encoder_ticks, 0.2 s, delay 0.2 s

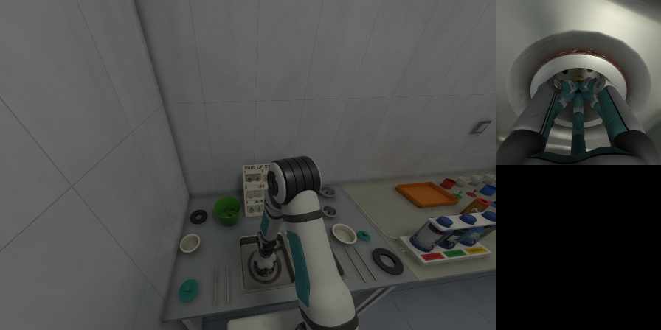R joints -8 38 134 -2 8 -133, 403 49 757, 0 -1 -100, -80 60 0, 10, tips 0 -13 147, 12 -4 147, 8 11 147, -7 10 146, -13 -4 147. Torso joints 684. Base. Camera 30 176 1648, 81 -10 -57, -13 -99 0
1955,2484,3567,2029,2141,534,10,0,-13,147,12,-4,147,8,11,147,-7,10,146,-13,-4,147,684,0,0,2048

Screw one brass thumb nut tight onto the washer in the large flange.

1957,2494,3563,2035,2134,196,9,0,-12,147,12,-4,147,7,10,147,-7,9,146,-12,-4,146,684,0,0,2048
